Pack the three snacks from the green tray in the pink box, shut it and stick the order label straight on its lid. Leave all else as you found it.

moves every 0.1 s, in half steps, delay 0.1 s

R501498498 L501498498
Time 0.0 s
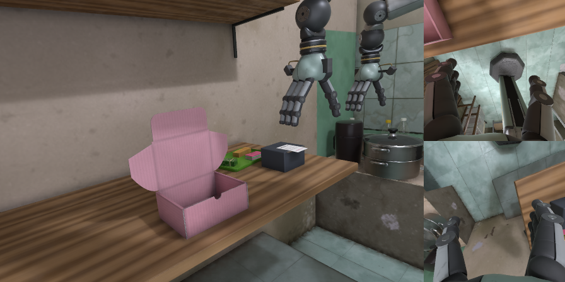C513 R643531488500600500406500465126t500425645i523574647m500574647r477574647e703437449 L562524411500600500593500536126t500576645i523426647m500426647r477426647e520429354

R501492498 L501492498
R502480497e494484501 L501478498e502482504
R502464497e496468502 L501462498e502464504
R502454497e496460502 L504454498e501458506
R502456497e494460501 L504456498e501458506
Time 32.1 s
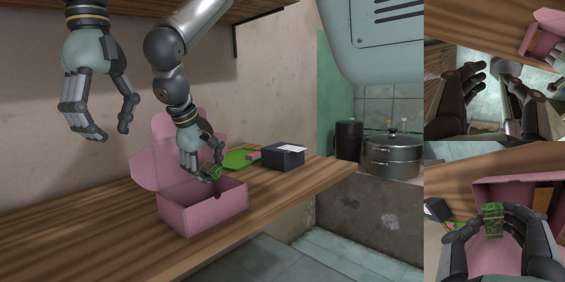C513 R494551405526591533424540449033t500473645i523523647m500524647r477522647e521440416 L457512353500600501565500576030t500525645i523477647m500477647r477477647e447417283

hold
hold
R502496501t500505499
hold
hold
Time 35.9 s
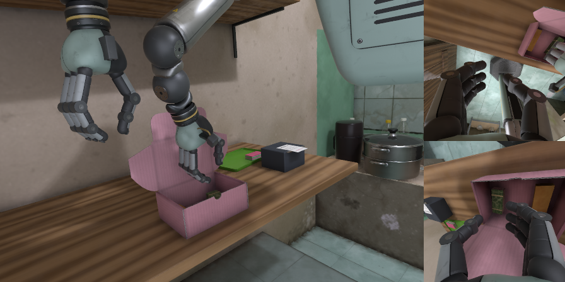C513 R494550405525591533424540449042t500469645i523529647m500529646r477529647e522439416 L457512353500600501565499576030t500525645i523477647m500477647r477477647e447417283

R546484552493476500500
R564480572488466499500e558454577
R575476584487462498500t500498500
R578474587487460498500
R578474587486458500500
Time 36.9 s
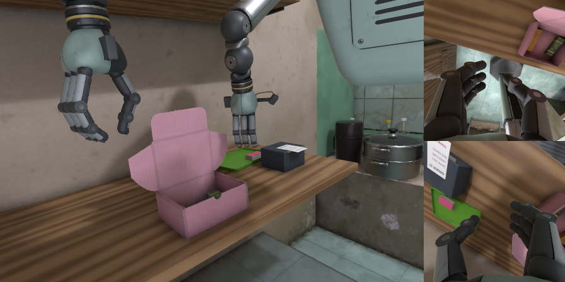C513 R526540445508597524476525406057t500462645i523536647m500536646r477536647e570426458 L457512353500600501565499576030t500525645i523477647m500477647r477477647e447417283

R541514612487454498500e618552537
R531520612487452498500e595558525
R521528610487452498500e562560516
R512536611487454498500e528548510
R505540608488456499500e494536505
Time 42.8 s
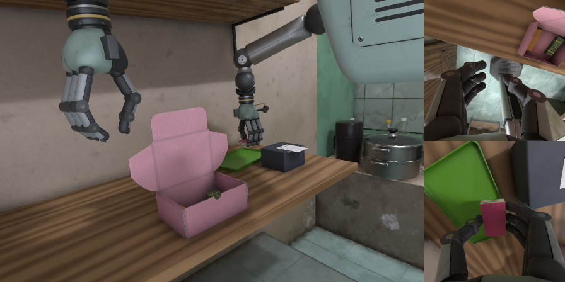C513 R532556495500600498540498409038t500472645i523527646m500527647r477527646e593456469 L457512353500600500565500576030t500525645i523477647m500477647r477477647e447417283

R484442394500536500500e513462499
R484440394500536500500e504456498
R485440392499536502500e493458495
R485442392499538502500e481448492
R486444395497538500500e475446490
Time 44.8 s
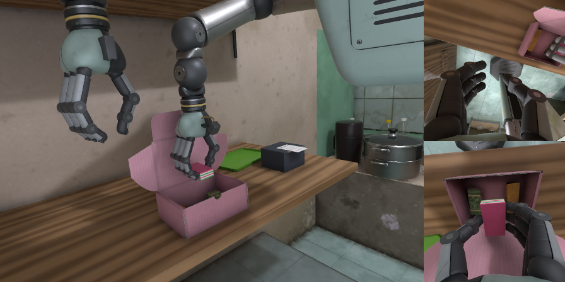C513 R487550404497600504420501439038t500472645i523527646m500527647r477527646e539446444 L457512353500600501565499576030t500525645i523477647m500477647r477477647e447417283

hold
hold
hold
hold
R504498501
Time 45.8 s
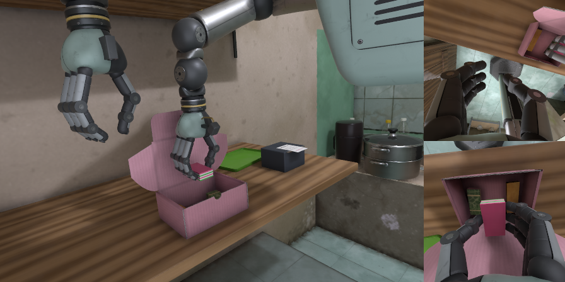C513 R487550404497600504420500440038t500472645i523527646m500527647r477527646e539446444 L457512353500600501565499576030t500525645i523477647m500477647r477477647e447417283

R500552503
R500568503
R499570504
R500556503e491536491
R503542502e493524493
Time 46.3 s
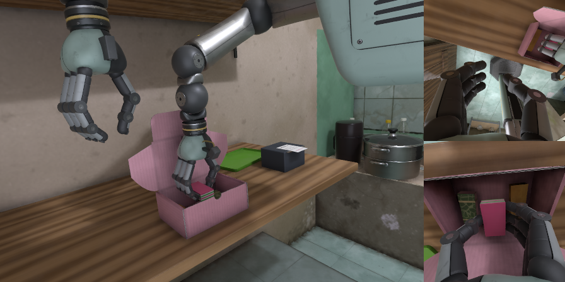C513 R486566405497600504420501440038t500472645i523527646m500527647r477527646e537455443 L457512353500600501565499576030t500525645i523477647m500477647r477477647e447417283

R503532500
R503530500
R503516500
hold
hold
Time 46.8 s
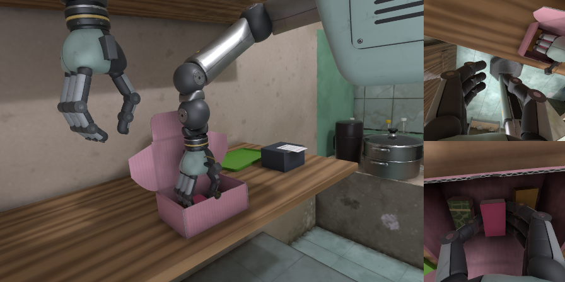C513 R486573405497600504420500440038t500472645i523527646m500527647r477527646e536461441 L457512353500600501565499576030t500525645i523477647m500477647r477477647e447417283

hold
R502498501i500498500r500499500
Rt500501500i500501500m500501500r500501500
Rt500497500i500503500m500503500r500503500
Rt500496500i500503500m500503500r500504500
Rt500496500i500503500
hold
R503486500t500499500i500501500
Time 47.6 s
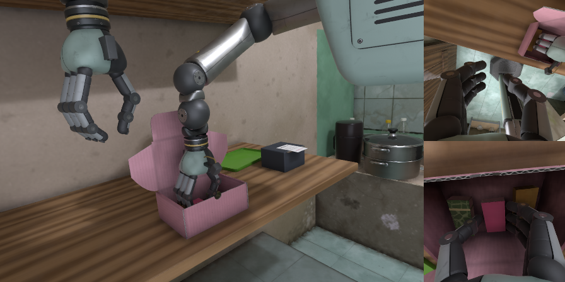C513 R486573405497600504420500440044t500468645i523530646m500530647r477530646e536461441 L457512353500600501565499576030t500525645i523477647m500477647r477477647e447417283

R504462501
R504436501
R505416496e509448509
R506416495e508444506
R508432496e506458502
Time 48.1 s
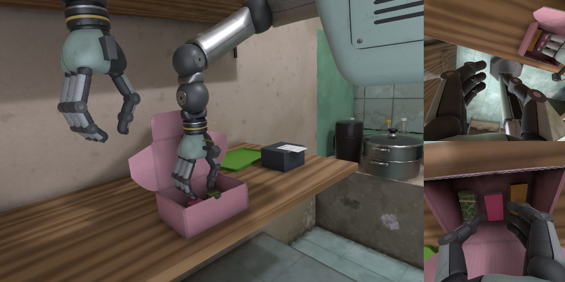C513 R486560405496600504420500440045t500468645i523531646m500530647r477531646e538453443 L457512353500600501565499576030t500525645i523477647m500477647r477477647e447417283

R507454497e504474501
R504480498
hold
hold
hold
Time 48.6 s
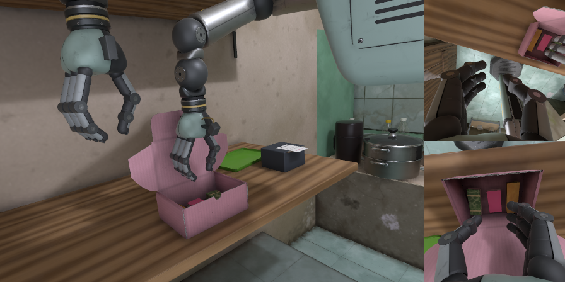C513 R487550404497600504420500440045t500468645i523531646m500530647r477531646e539446444 L457512353500600501565499576030t500525645i523477647m500477647r477477647e447417283

R504494501 L503494500
R504482501e500484500 L503482500e499484504
R503466500e498468499 L504464501e499466504
R503454500e500458500 L504452501e500458503
R503450500e502458501 L506450499e502458501
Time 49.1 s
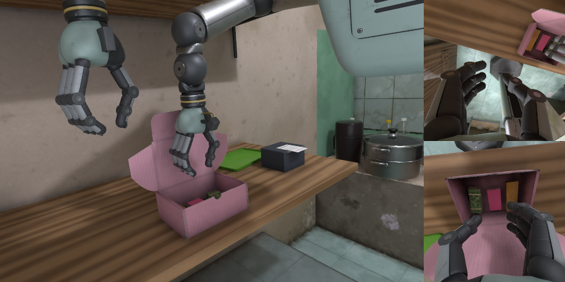C513 R487545404497600504420500440045t500468645i523531646m500530647r477531646e539440444 L457507353500600501565499576030t500525645i523477647m500477647r477477647e447411283

R503454500e500460500 L503454500e500460503
R503462500e498464499 L503460500e498464506
R502464501e498466499 L503464500e497464505
R502472501e498468499 L504472501e494466508
R504488501 L504488501e497482508
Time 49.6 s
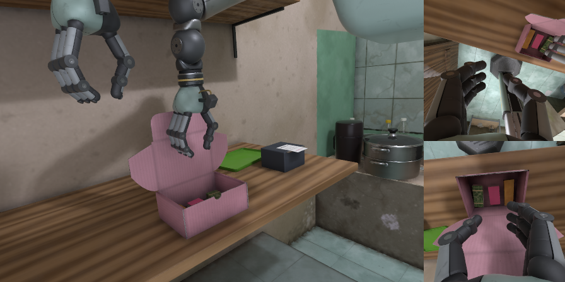C513 R487534404497600504420500440045t500468645i523531646m500530647r477531646e539431444 L457496353500600501565499576030t500525645i523477647m500477647r477477647e447402282

hold
hold
hold
hold
R515496506494506501500t500502500i500498500m500498500r500498500 L503504507500492500500
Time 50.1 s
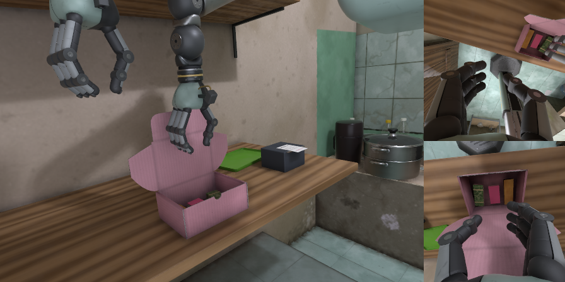C513 R487533404497600504420500440045t500468645i523531646m500530647r477531646e539429444 L457495353500600501565499576030t500525645i523477647m500477647r477477647e447400283

R528496515486516502500t500505500i500495500m500495500r500495500 L502512518500482500500
R548496529476528503500m500495500 L501524537500470500500
R566494539468540504500t500505500i500495500m500495500r500495500 L498536552499456502500
R577492544463546504500t500502500i500499500m500499500r500499500 L496542561499448502500
R581492545461548504500t500503500i500499500m500498500r500499500e653526571 L497546564500444500500
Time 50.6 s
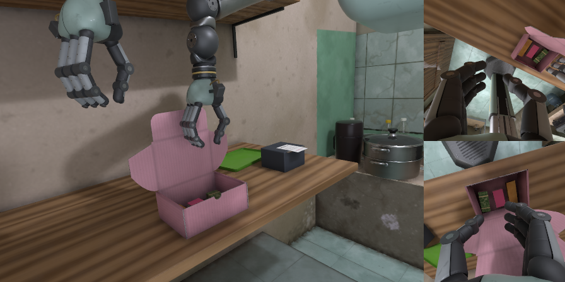C513 R496532409494599489410490458036t500472645i523526646m500525647r477526646e556433457 L456500360500600500546500589030t500525645i523477647m500477647r477477647e445402292

R579492541461548504500t500501500i500499500r500499500 L495546563500442500500
R579492541461548504500i500499500m500499500r500499500 L494548561499440502500
R575494540461548504500t500504499i500498500m500498499r500498500 L492548560500442503500
R567498544461548504500t500501500m500499500 L492548560502442501500e503536568
R549502549461548504500t500503500i500499500m500498500 L494546561502442501500
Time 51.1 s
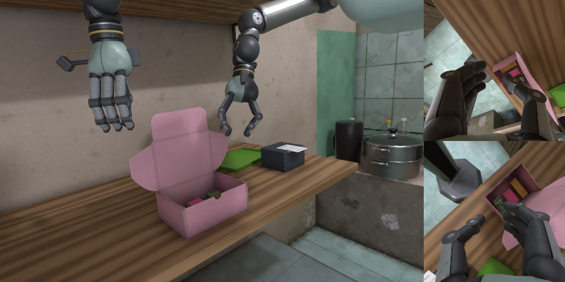C513 R517531420478589460403479508032t500474645i523525646m500524646r477524646e600441470 L454514378500600499493501600030t500525645i523477647m500477647r477477647e443411311

R528504554461550504500t500500501m500500501 L492546560500442500500
R503510558461548504500t500502500i500499500m500499500r500499500 L491544555500448500500
R482514561462548505500t500499500m500501500 L492538546502456501500
R467518557462546505500 L495524531502470501500
R463518557465544505500e497524498 L499514516502480501500
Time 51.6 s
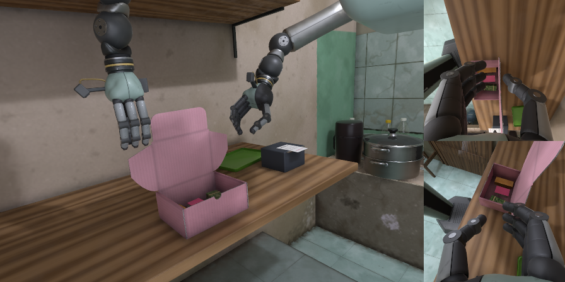C513 R522533435452569446419488557028t500476645i523523646m500523647r477523646e625448466 L452526394501600499446501584030t500525645i523477647m500477647r477477647e445422327

R471512541475534504500 L499504504
R479508527483524503500
R490502510492512501500 L501498496500500500500
hold
hold
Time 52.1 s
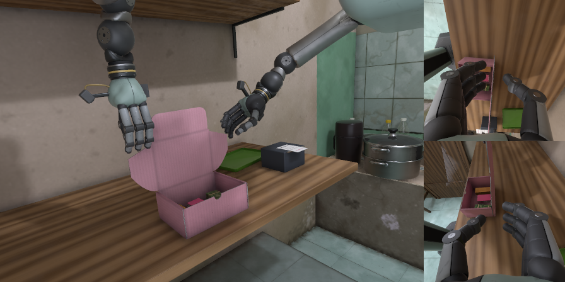C513 R514536446435556448438501578030t500475645i523523646m500523647r477523646e625452465 L451528397501600499438501579030t500525645i523477647m500477647r477477647e446424330

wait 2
R500498497 L501498496
R497498493
L498498496
hold
L501498496
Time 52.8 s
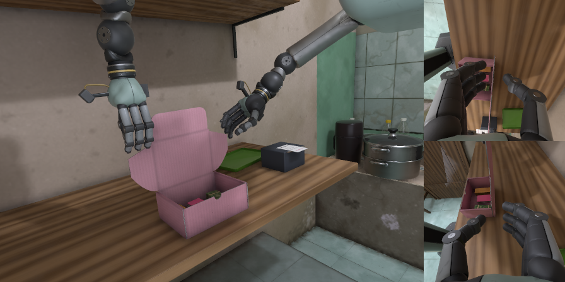C513 R514536446435556448438500578031t500475645i523523646m500523647r477523646e625453465 L451528397501600499438501579030t500525645i523477647m500477647r477477647e446424330

hold
R500500497t500501500m500499500 L502500497t500499500i500501500m500501500r500501500
R492508487t500504500i500496500m500495500r500496500 L501514496502502501500t500496500i500505500m500505500r500505500
R484520477500502500500 L501530496t500495500
R476526471t500504500i500496500m500495500r500496500 L501542496500502500500i500505500m500505500r500505500
R469526471t500504500i500496500m500495500r500496500 L501546496t500495500i500505500m500505500r500505500
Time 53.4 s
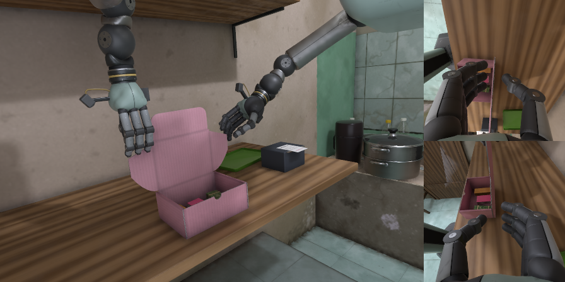C513 R512538444435556449438501579025t500478645i523520646m500520647r477520646e623454465 L451531397500600500439500579024t500522645i523480647m500480647r477480647e446426330

R470524474t500504500i500496500m500495500r500496500 L502544497t500496500i500505500m500505500r500505500
R476520476t500504500i500496500m500495500r500496500 L501536496t500496500i500505500m500505500r500505500
R487510484t500504500i500496500m500495500r500496500 L501520496t500496500i500505500m500505500r500505500
Rt500504500i500496500m500495500r500496500 Lt500496500i500505500m500505500r500505500
Rt500504500i500496500m500495500r500496500 Lt500496500i500505500m500505500r500505500
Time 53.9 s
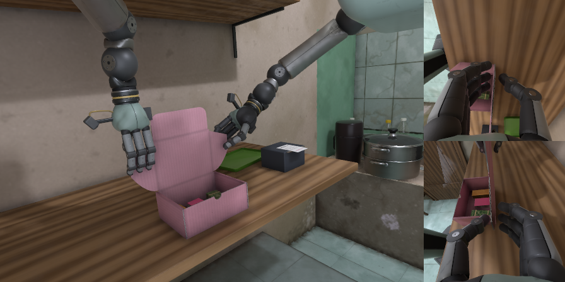C513 R505544438435556449439501579011t500483645i523514646m500513647r477514646e616459466 L451542396500600500440501580011t500516645i523488647m500488647r477488647e446432332

R502498497500502500500t500504500i500496500m500495500r500496500 Lt500496500i500505500m500505500r500505500
R502500494500510500500t500504500i500496500m500495500r500496500 L503498495502490501500t500496500i500505500m500505500r500505500
R504500488500522500500t500504500i500496500m500495500r500496500 L506498492502478501500t500496500i500505500m500505500r500505500
R509498477500538500500t500504500i500496500r500496500e537500492 L512498486500462500500t500496500
R513496470500552500500t500504500i500496500m500499499r500495500 L518498485500448500500t500498499i500501499m500501499r500502499
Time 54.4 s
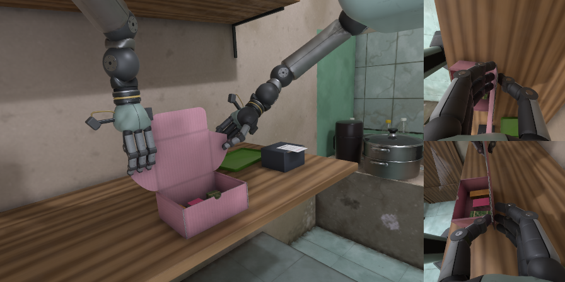C513 R506545437431556454445501584001t500488645i523509646m500507647r477509646e619460465 L452542396500600500434500575000t500512645i523494647m500494647r477493647e445433331

R511496466500560500500t500501500i500501500m500498499r500500499 L520500485500442500500t500494497i500502498m500503498r500504497e496514492
R508496464500562500500t500504498i500499499m500495498r500498499 L522500486500438500500t500490495i500503497m500504497r500506496e498512496
R502496465502562501500t500508496i500497498m500493497r500496498 L522498489500438500500i500504498m500504498r500506497
R498496464500562503500t500509495m500492497r500494497 L522498493502438501500t500490496m500504498
R496498463500560503500i500496499m500492497 L525502496502440501500
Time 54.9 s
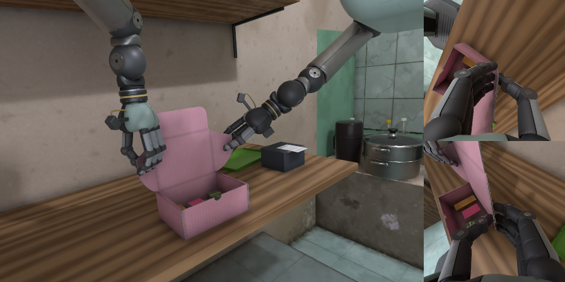C513 R508544431417556497496500600000t500491644i523506646m500506647r477508646e627465461 L457541393500600500404500530000t500511644i523496645m500495646r477494646e444436328

R494498467500558503500t500508496i500497499r500494498 L525500496503444500500
R493500468502554504500e448640432 L524500497504448501500
R492500470502550504500e447658397 L521500498503452502500
R493502471503548502500e445654369 L521500498503456502500
R494504474505542503500e455634351 L518502498506460502500
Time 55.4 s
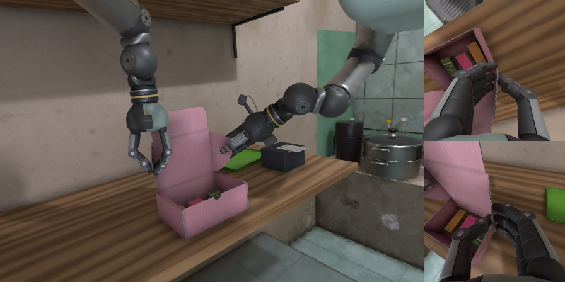C513 R506544423426554541549500587000t500491644i523506646m500506647r477507646e613503440 L464542392498600502403499474000t500511645i523496646m500495646r477495646e443441327

R493504478505536506500e488612333 L516502499508466503500
R494502484505534506500e504590320 L514502498508470503500
R498504486507534505500e499562328 L516502499508472503500
R499510480515538513500e487542334 L521508498517466507500
R500520473526540523500e478526343 L527516492528462515500
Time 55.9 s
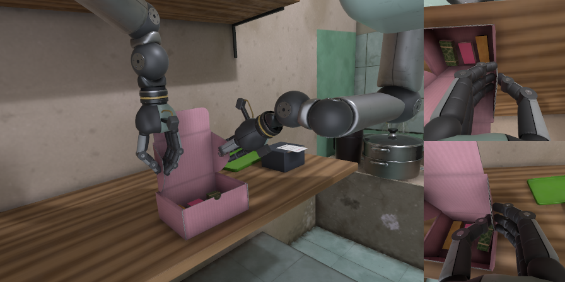C513 R505546419440550562572501569000t500491644i523505645m500505647r477507646e613522404 L467543392495600507415499448000t500511645i523496646m500495646r477495646e443444326

R505528469534530531500e490510371 L527524482538472522500
R511534471542516534500e504498397 L526532477544486528500
R512532476537506531500e501494425 L522530479539494528500
R509526484528500522500e494496449 L516522487528498522500
R505516493516498511500e493498471 L507512493515500513500
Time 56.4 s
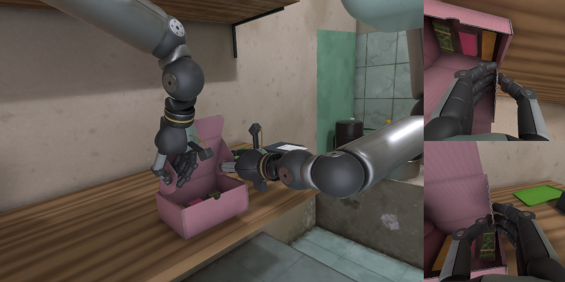C513 R507552413447513584585505552000t500491644i523505645m500505647r477507646e611525373 L473549389472589536427505432000t500510645i523496646m500495646r477495646e441453318

R502506497 L504504498
Lt500490495i500505498m500504499r500504499
R503500500500500500500
hold
hold
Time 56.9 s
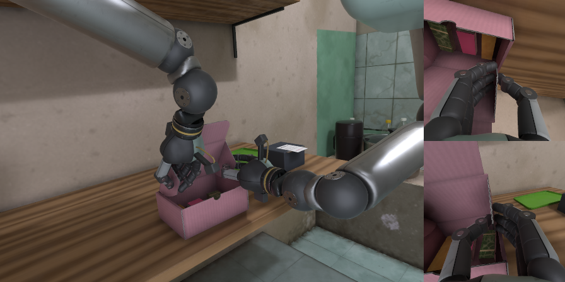C513 R507554412446504584584505553000t500491644i523505645m500506647r477507646e611524369 L474551388467585542427505432000t500510644i523496646m500495646r477495646e442456316

R500498500
L503498502
L505498503
hold
hold
L500498500t500491496r500502499
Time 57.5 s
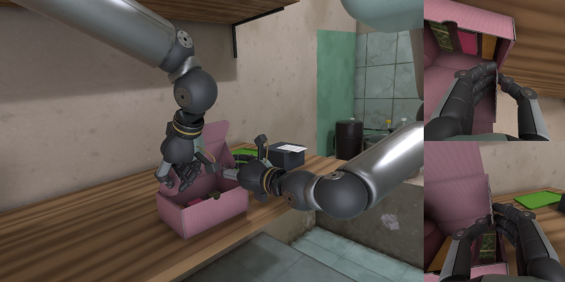C513 R507554412447504584584505553000t500491644i523505645m500506647r477507646e611524369 L474551388467585542427505432000t500511644i523496646m500495646r477496646e442457317

R503500500 L500500497t500496498i500502499m500501499r500501499
L498500496t500501500i500499500m500499500r500500499
L496500495r500500499
L496498495t500501500m500499500r500499500
L496498495i500498500m500499500
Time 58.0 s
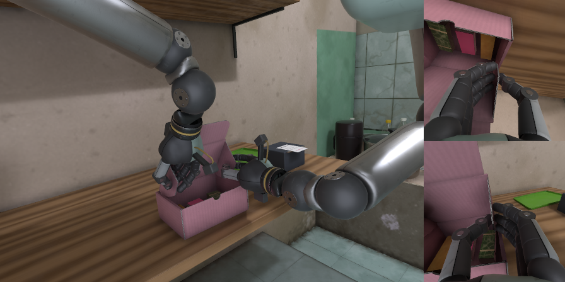C513 R507554412447504584584505553000t500491644i523505645m500505647r477507646e611524369 L473551387467585542427505432001t500512645i523495646m500494646r477493646e441456316

L496496492t500502500i500497500m500498500r500499500
L497494490t500506500i500493500m500493500r500495500
L501490488t500510499i500489500m500489500r500489499
L502484487t500511500i500487501m500486500r500485499
L500482486t500512500i500486501m500486500r500485499e494486491
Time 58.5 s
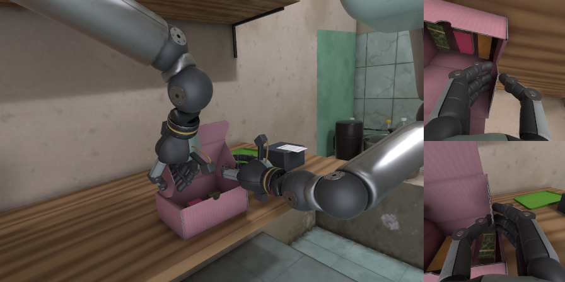C513 R507554412446504584584505553000t500490644i523505645m500505647r477507646e611524369 L472549385468585542427505432015t500519645i523487646m500486646r477485646e440455313

L500484486t500512500i500487500m500487500r500488500e494486491
L505482486500504500500t500512500i500487500m500488500r500490500e496484488
L510474485497510500500t500512500i500488500m500488500r500490501
L524452483490524503500i500491500
R503500500499500502500 L539432479483538503500t500504500
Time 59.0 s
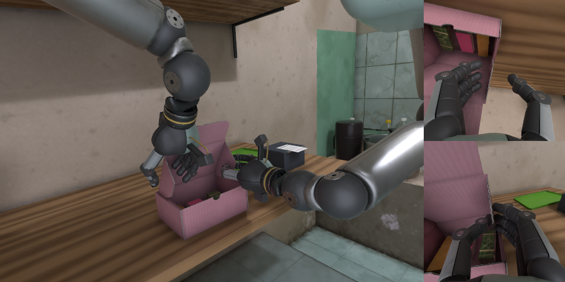C513 R507554412446504584584505553000t500490644i523505645m500505647r477507646e611524369 L474542380471586542421503439053t500537645i523466646m500466646r477466647e439449310

L549414478480550503500
L555408477479554505500
L553410481478556504500e507412515
L547416492475558504500
L537428514475560504500
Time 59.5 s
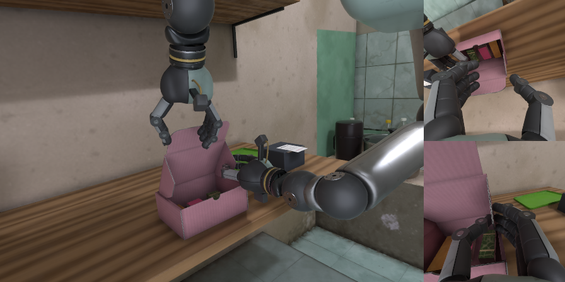C513 R507554412447504584584506553000t500490644i523505645m500505647r477507646e611525369 L486521375486592537402493480056t500538645i523464646m500464646r477464647e439432312

L526444533476558503500
R500498500 L511458557476558503500
L499472578478558504500e523466555
L489486595479558502500e537456572
L483496605478558504500e549464590
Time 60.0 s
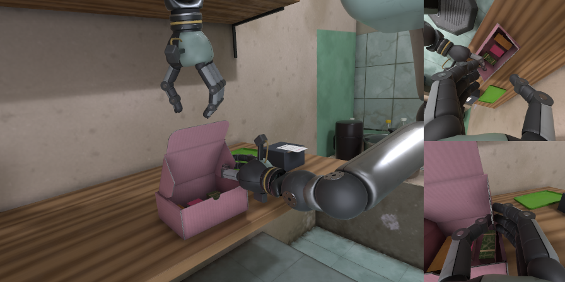C513 R507554412447504584584506553000t500490644i523505645m500505647r477507646e611525369 L490509389498598520407491537056t500538645i523464646m500464646r477464647e444418321

L479508603479558505500e556484598
L479522586480554503500
L483536549483544503500
L488542514490532503500
L492528497496516502500
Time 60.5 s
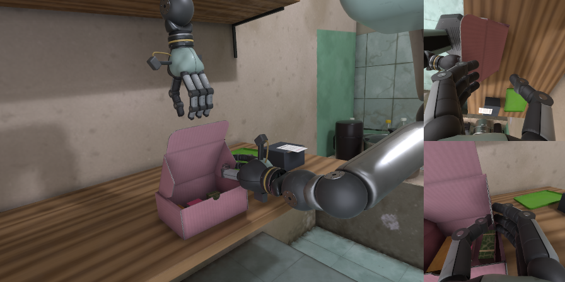C513 R507554412446504584584506553000t500490644i523505645m500505647r477507646e611525369 L485515410501600501435500576056t500538645i523464646m500464646r477464647e457415344

hold
hold
hold
L509508487500504500500
Rt500508497r500494497 L517520475500506500500
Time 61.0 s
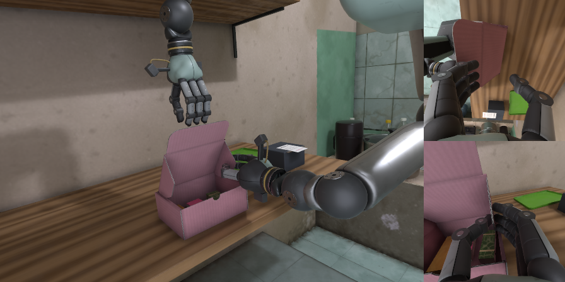C513 R507554412446504584584506553000t500490644i523505645m500505647r477507646e611525369 L484518409500600500439500579056t500538645i523464646m500464646r477464647e458417346

L520526468
L520526468
L521530471498500499500
L519534477497500498500
L514540483495500497500r500499500
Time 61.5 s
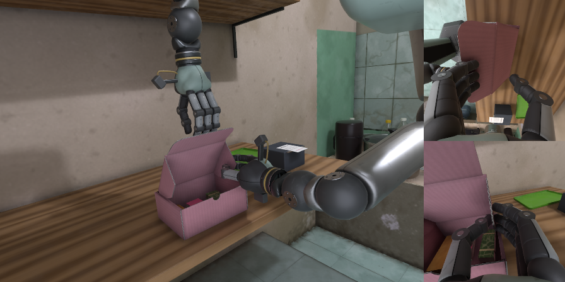C513 R507555412446504584584506553000t500490644i523505645m500505647r477507646e611525369 L489525401501600499441501581056t500538645i523464646m500464646r477465647e456420344

L508544489493500495500
L503546495490500493500r500498500
L499546502487500491500
L495542507489502492500r500497500
L492532511493500495500e513518519
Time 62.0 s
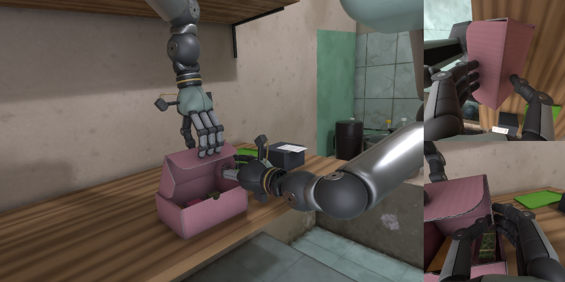C513 R507554412446504584584506553000t500490644i523505645m500505647r477507646e611525369 L489538400508599489442514580056t500538645i523464646m500464646r477464646e457431349

L492524514498500499500
L491520513503500502500
L495512507r500501500
hold
hold
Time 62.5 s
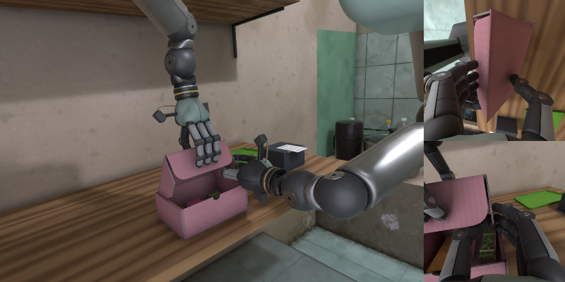C513 R507554412446504584584506553000t500490644i523505645m500505647r477507646e611525369 L488543403508599489442514580057t500538645i523464646m500464646r477463646e459433351

Li500500501m500500501
Rt500506498i500499500m500495498r500495498
Rt500502499m500498499r500498499
Rt500499500i500501500m500501500r500501500 Li500501500m500501500
hold
Rt500499500i500501500m500501500r500501500 Li500502500
Rt500499500i500501500m500501500r500501500
Rt500497500i500503500m500503500r500503500
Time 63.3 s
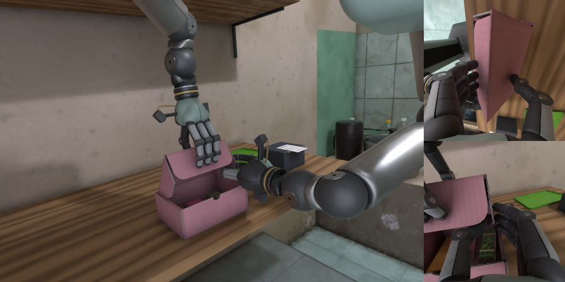C513 R507554412446504584584506553001t500488645i523506646m500507647r477509647e611525369 L488543403508599489442514580057t500538645i523463647m500463647r477463646e459433351

Rt500493500i500508501m500508500r500507500 Lm500502499
Rt500491500i500511501m500511499r500510500
Rt500493500
Ri500506500 Li500501499m500501500
Rr500501500
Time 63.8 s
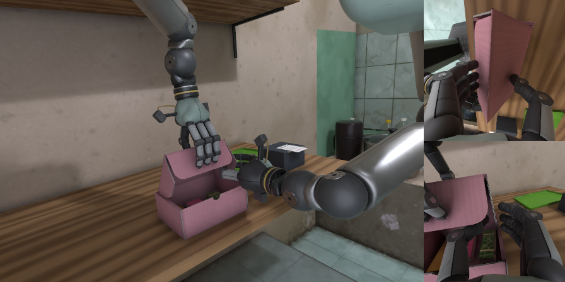C513 R507554412446504584584506553019t500480645i523517646m500518646r477519647e611525369 L488543403508599489441514580056t500538645i523464647m500464646r477463646e459433351

R504500498
R511500484e507490480 Li500501500
R523500467e515486464
R535500456e521488471
R546498452500502500500e525492478 L502500497
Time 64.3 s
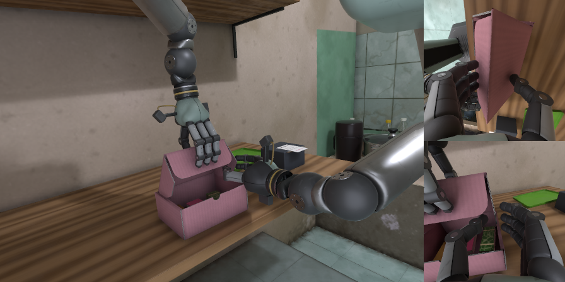C513 R510555407447504584584506553022t500479645i523519646m500519646r477519647e613523365 L487543403508599489441514580056t500538645i523464646m500464646r477463646e459433351

R557494447 L506504495507500505500
R561492448502504501500 L510512490514500512500
R554494457 L511516484520500517500
R539496469500502500500 L513518482525500517500
R519498484 L510516485524500514500
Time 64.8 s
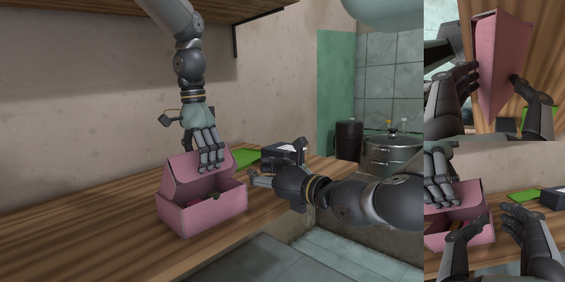C513 R525553395448504585586506551022t500479645i523519646m500519646r477519647e622520358 L489545401499600500441499581057t500538645i523464646m500464646r477463646e457433349

R506498495 L510514490518500513500
L506508495t500499500
hold
hold
Li500500501m500500501
hold
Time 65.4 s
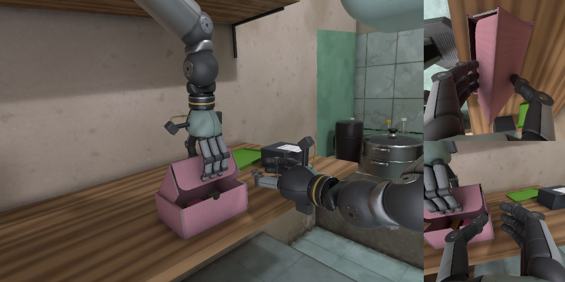C513 R526553393449504586586506551022t500479645i523519646m500519646r477519647e624519357 L490548399492599511441486580057t500539645i523464647m500464647r477463646e455434347

Lt500498500
R502500501
L501500498
hold
R503500500 L501500498502500501500i500501499
Lm500501499
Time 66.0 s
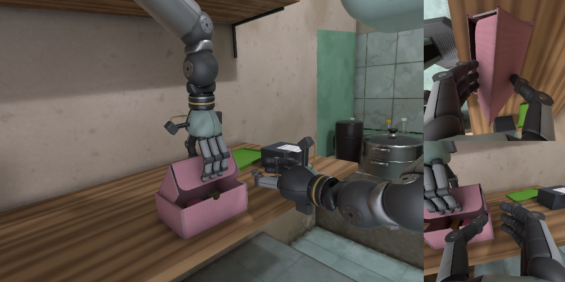C513 R526553394449504586586506551022t500479645i523519646m500519646r477519647e624519357 L490548399492599511441486580057t500538645i523464647m500464647r477463646e455434347

Lt500498500
Lt500499500r500503500
Lt500498500m500501500r500501500
Lt500494499i500503500m500503500r500502500
hold
Li500503500m500504500r500502500
Lt500494500i500503500r500503500
